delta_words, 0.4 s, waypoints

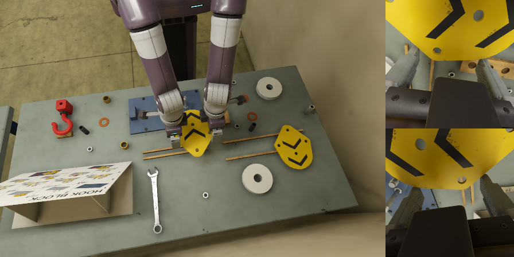R -69 704 291, -2 100 0, 16 1 -99, 94. L 69 704 314, 2 100 0, -16 1 99, 94. Base. Camera 816, 0 92 40, 100 0 0

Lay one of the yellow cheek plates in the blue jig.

R left 8 up 8 away 67 tipright 1 L left 24 up 8 away 64 tipleft 1 B500500500
